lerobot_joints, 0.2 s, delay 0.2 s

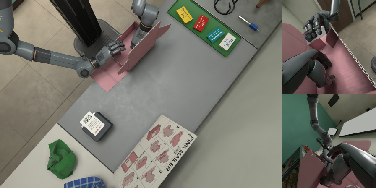R joints 3 49 -50 88 -10 49 39, 429 -89 85, 26 77 -58, 18 55 82, 70, tips 16 3 123, 27 89 125, 6 89 125, -16 90 121. L joints 46 46 -78 101 71 -35 -23, 476 19 19, 1 0 -100, -14 99 0, 30, tips 17 -24 123, 26 -70 124, 6 -71 124, -15 -72 121. Torso joints 805. Base. Camera 767 -300 1011, -8 11 -99, 77 64 1
{"right_j1.pos": 3.2, "right_j2.pos": 49.5, "right_j3.pos": -50.0, "right_j4.pos": 88.3, "right_j5.pos": -10.0, "right_j6.pos": 49.1, "right_j7.pos": 39.1, "right_grip.pos": 73, "right_thumb_x.pos": 16.0, "right_thumb_y.pos": 3.1, "right_thumb_z.pos": 123.2, "right_index_x.pos": 27.4, "right_index_y.pos": 89.1, "right_index_z.pos": 124.8, "right_middle_x.pos": 5.6, "right_middle_y.pos": 89.5, "right_middle_z.pos": 124.9, "right_ring_x.pos": -16.4, "right_ring_y.pos": 89.6, "right_ring_z.pos": 121.0, "left_j1.pos": 46.4, "left_j2.pos": 45.6, "left_j3.pos": -78.4, "left_j4.pos": 100.6, "left_j5.pos": 71.4, "left_j6.pos": -34.9, "left_j7.pos": -23.3, "left_grip.pos": 31, "left_thumb_x.pos": 17.3, "left_thumb_y.pos": -24.5, "left_thumb_z.pos": 122.9, "left_index_x.pos": 25.6, "left_index_y.pos": -69.9, "left_index_z.pos": 124.1, "left_middle_x.pos": 5.6, "left_middle_y.pos": -71.3, "left_middle_z.pos": 124.4, "left_ring_x.pos": -14.8, "left_ring_y.pos": -72.0, "left_ring_z.pos": 120.9, "t1.pos": 805.4, "forward.pos": 0.0, "left.pos": 0.0, "turn_left.pos": 0.0}

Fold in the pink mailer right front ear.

{"right_j1.pos": 13.4, "right_j2.pos": 52.1, "right_j3.pos": -59.3, "right_j4.pos": 86.6, "right_j5.pos": -16.9, "right_j6.pos": 54.7, "right_j7.pos": 46.7, "right_grip.pos": 70, "right_thumb_x.pos": 16.8, "right_thumb_y.pos": 5.5, "right_thumb_z.pos": 123.8, "right_index_x.pos": 27.0, "right_index_y.pos": 89.4, "right_index_z.pos": 124.8, "right_middle_x.pos": 5.6, "right_middle_y.pos": 89.7, "right_middle_z.pos": 124.9, "right_ring_x.pos": -16.0, "right_ring_y.pos": 89.8, "right_ring_z.pos": 121.0, "left_j1.pos": 46.0, "left_j2.pos": 45.2, "left_j3.pos": -78.6, "left_j4.pos": 99.4, "left_j5.pos": 72.1, "left_j6.pos": -34.2, "left_j7.pos": -24.6, "left_grip.pos": 33, "left_thumb_x.pos": 17.2, "left_thumb_y.pos": -23.3, "left_thumb_z.pos": 122.9, "left_index_x.pos": 25.7, "left_index_y.pos": -71.4, "left_index_z.pos": 124.5, "left_middle_x.pos": 5.6, "left_middle_y.pos": -70.9, "left_middle_z.pos": 124.5, "left_ring_x.pos": -14.7, "left_ring_y.pos": -71.9, "left_ring_z.pos": 120.8, "t1.pos": 804.7, "forward.pos": 0.0, "left.pos": 0.0, "turn_left.pos": 0.0}
